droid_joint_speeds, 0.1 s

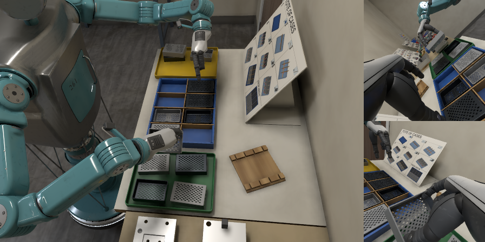R joints 40 64 -22 114 90 -58 15, 489 -234 144, -5 49 -87, 90 39 17, 48, tips 16 1 124, 23 92 126, 5 36 74. L joints 73 27 -46 77 101 -74 -51, 567 65 155, 6 -34 -94, -4 94 -35, 59, tips 15 4 124, 16 -97 125, 7 -43 74. Torso joints 266. Base. Camera 647 -716 826, -13 63 -76, 99 11 -8

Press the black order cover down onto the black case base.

[0.18, -0.49, 0.00, -0.35, 0.34, 0.05, -0.11, 0.41, 0.000, 0.000, 0.000, 0.000, 0.000, 0.000, 0.000, 0.000, 0.000, -0.28, -0.02, 0.34, 0.07, 0.29, 0.28, -0.19, 0.39, 0.000, 0.000, 0.000, 0.000, 0.000, 0.000, 0.000, 0.000, 0.000, 0.000, 0.000, 0.000, 0.00]
